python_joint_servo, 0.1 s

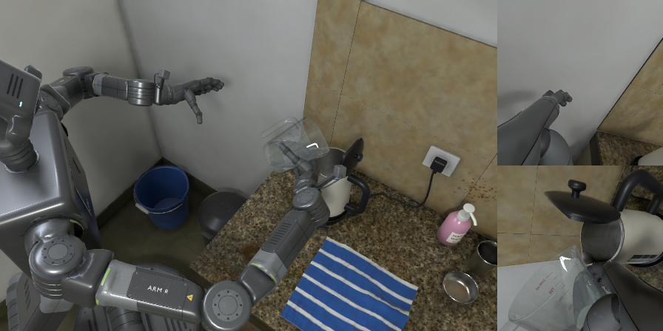R joints 75 36 -74 70 132 -43 69, 613 -53 265, -10 99 8, 68 13 -73, 96, tips 14 -12 123, 21 112 120, 4 105 125, -12 104 122, -28 102 104. L joints 31 58 -33 136 17 -73 127, 481 218 245, 63 -57 -53, -67 -74 0, 96, tips 15 36 106, 21 -129 107, 4 -130 108, -13 -131 104, -30 -124 85. Torso joints 335. Camera 227 -681 1139, 23 57 -79, 92 -39 -1
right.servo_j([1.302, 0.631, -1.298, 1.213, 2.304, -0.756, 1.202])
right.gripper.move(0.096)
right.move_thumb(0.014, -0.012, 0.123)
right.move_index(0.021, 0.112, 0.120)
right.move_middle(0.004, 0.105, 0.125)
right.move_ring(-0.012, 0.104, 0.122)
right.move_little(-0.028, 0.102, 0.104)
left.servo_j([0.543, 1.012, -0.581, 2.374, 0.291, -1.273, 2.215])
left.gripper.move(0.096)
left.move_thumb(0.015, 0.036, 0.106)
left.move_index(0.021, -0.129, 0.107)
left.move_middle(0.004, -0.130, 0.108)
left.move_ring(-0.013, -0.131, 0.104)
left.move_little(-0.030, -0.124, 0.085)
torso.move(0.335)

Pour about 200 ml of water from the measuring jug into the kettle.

right.servo_j([1.310, 0.615, -1.293, 1.174, 2.342, -0.808, 1.259])
right.gripper.move(0.091)
right.move_thumb(0.013, 0.011, 0.125)
right.move_index(0.020, 0.091, 0.126)
right.move_middle(0.004, 0.088, 0.126)
right.move_ring(-0.012, 0.097, 0.123)
right.move_little(-0.028, 0.102, 0.103)
left.move_thumb(0.016, 0.036, 0.106)
left.move_index(0.021, -0.130, 0.107)
left.move_little(-0.030, -0.125, 0.083)
